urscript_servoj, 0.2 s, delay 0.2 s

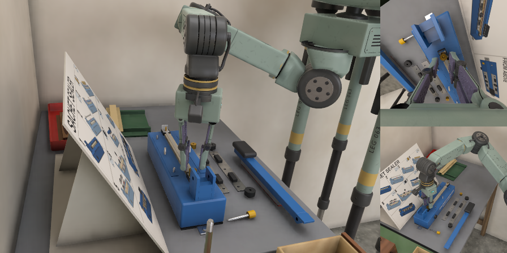R joints 46 110 -80 110 -68 92 11, 662 96 864, 0 0 -100, 82 -58 0, 23. Torso joints 539. Base. Camera 986 619 1201, -47 -79 -40, -87 48 7
servoj([0.8009, 1.9134, -1.4037, 1.9147, -1.1918, 1.6081, 0.1940])
rq_move(207)
set_torso([0.539])
set_base([0.000, 0.000, 0.0000])

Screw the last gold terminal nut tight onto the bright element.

servoj([0.9450, 1.8848, -1.2964, 2.0042, -1.1701, 1.6767, -0.0855])
